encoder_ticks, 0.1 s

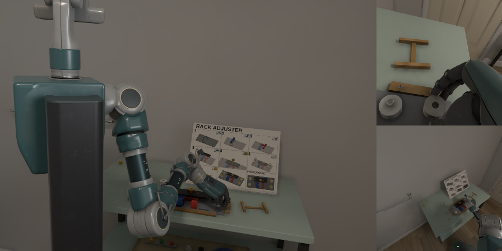R joints -25 3 54 119 -20 -87 100, 113 -571 900, 21 -35 -91, -79 -61 5, 28, tips 15 23 124, 24 66 125, 7 66 126, -10 42 59, -21 40 54. Torso joints 814. Base. Camera -828 109 1478, 85 -47 -23, -47 -88 7
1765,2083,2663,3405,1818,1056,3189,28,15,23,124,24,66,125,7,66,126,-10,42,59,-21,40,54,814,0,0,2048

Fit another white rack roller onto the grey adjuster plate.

1763,2083,2660,3404,1816,1058,3194,13,15,29,123,23,62,124,7,64,125,-10,41,60,-21,40,54,814,0,0,2048
